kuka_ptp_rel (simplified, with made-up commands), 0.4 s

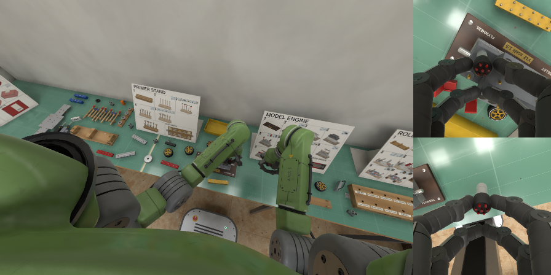R joints -1 -51 96 59 132 132 -122, 401 -191 191, 0 1 -100, -27 -96 -1, 13, tips 18 -14 146, 18 15 146, -18 5 142, -18 -5 142. L joints -31 -18 69 48 43 -124 15, 427 -14 121, -2 1 -100, -51 86 2, 21, tips 19 19 146, 18 -18 146, -18 -9 143, -18 9 143. Torso joints 814. Base. Camera 98 17 846, 50 13 -85, 26 -97 0

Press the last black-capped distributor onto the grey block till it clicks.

R: PTP_REL {A1 -0.01, A2 -0.06, A3 -0.01, A4 0.07, A5 0.01, A6 -0.02, A7 0.02}
R: GRIP(0.0)
L: PTP_REL {A1 0.21, A2 -0.93, A3 2.70, A4 -0.13, A5 1.57, A6 -2.59, A7 1.37}
L: GRIP(25.1)
L: SET_thumb({thumb_x 0.0, thumb_y 0.5, thumb_z 1.0})
L: SET_index({index_x 0.0, index_y -1.7, index_z 1.0})
L: SET_middle({middle_x 0.0, middle_y -10.6, middle_z 3.3})
L: SET_ring({ring_x 0.0, ring_y 9.8, ring_z 3.0})
